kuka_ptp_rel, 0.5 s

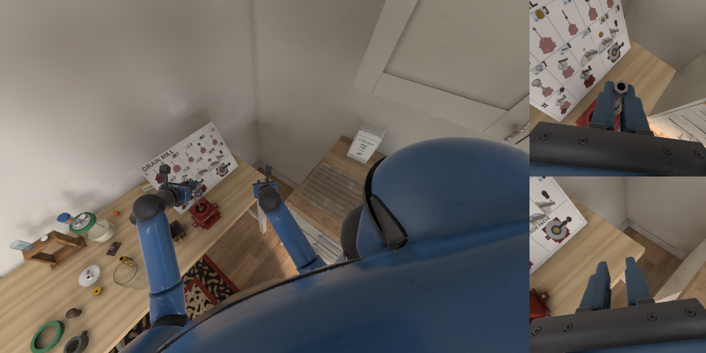R joints -4 -14 123 -21 -63 -155, 514 -272 204, 72 -26 -64, -33 -94 0, 23. L joints -14 9 116 20 -78 159, 589 -2 296, 60 -48 -64, -63 -78 0, 14. Torso joints 815. Base. Camera 110 -64 894, 51 -28 -82, -49 -87 -1

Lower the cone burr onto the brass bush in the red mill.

R: PTP_REL {A1 0.07, A2 -0.02, A3 0.01, A4 0.07, A5 0.04, A6 -0.06}
L: PTP_REL {A1 2.99, A2 -0.51, A3 -0.98, A4 2.30, A5 0.49, A6 -2.92}
L: GRIP(0.0)
